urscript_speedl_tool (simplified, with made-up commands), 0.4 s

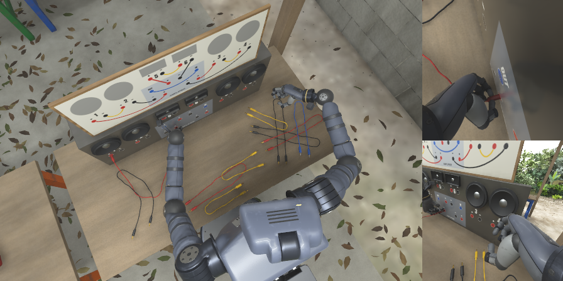R 304 1151 542, -57 81 -14, -62 -31 72, 11, tips 17 29 106, 18 65 108, 6 43 74, -10 40 66, -22 40 59. L -173 1297 445, 30 65 70, 59 -70 40, 0, tips 16 -36 105, 19 -59 107, 6 -43 68, -10 -41 61, -22 -40 55. Base. Camera 1355, 0 96 29, 100 0 0

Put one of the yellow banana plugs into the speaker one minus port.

right: speedl(in_tool([0.000, 0.000, 0.000, 0.00, 0.00, 0.00]), a=5)
right: rq_move(226)
right: set_thumb([0.000, 0.000, 0.000])
right: set_index([0.000, 0.000, 0.000])
right: set_middle([0.000, 0.000, 0.000])
right: set_ring([0.000, 0.000, 0.000])
right: set_little([0.000, 0.000, 0.000])
left: speedl(in_tool([-0.024, 0.003, -0.034, 0.00, -0.02, 0.04]), a=5)
left: rq_move(222)
left: set_thumb([-0.001, 0.007, 0.002])
left: set_index([0.001, -0.005, 0.002])
left: set_middle([0.000, -0.004, 0.006])
left: set_ring([0.000, -0.004, 0.007])
left: set_little([0.003, 0.005, 0.008])
set_base([0.000, 0.000, 0.000])
